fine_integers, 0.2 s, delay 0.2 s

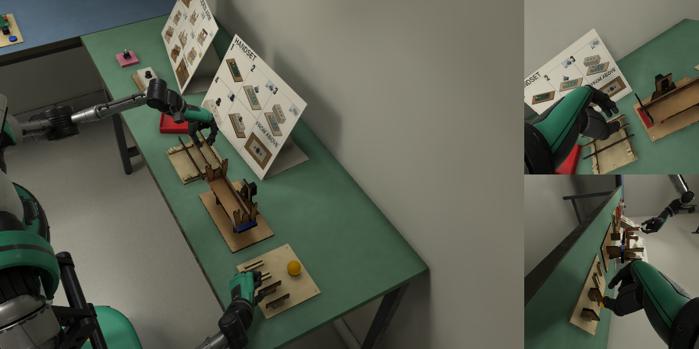R 535 -297 64, 74 10 -66, 1 99 16, 7, tips 15 31 124, 15 63 125, 7 43 74, -10 40 66, -21 39 60. L 591 145 185, 1 -16 -99, -100 1 -1, 14, tips 15 -33 124, 24 -61 126, 6 -62 125, -10 -40 66, -21 -39 59. Base. Camera 183 -857 1266, 35 56 -75, 87 -49 4
53481,-29698,6394,933,22977,1751,746,1510,3080,12415,1535,6339,12538,663,4314,7368,-985,4007,6585,-2102,3880,5957,59138,14489,18504,21274,-21619,1842,1357,1494,-3272,12439,2379,-6099,12576,608,-6160,12498,-967,-4041,6592,-2113,-3898,5949,0,0,0

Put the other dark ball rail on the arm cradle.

53494,-29688,6406,935,22979,1739,756,1511,3063,12415,1522,6320,12532,616,4328,7338,-990,4015,6580,-2073,3871,5963,58135,20785,13146,21258,-21552,1804,1382,1480,-3257,12441,2427,-6108,12576,607,-6168,12498,-970,-4048,6594,-2091,-3890,5951,-1,-8,3
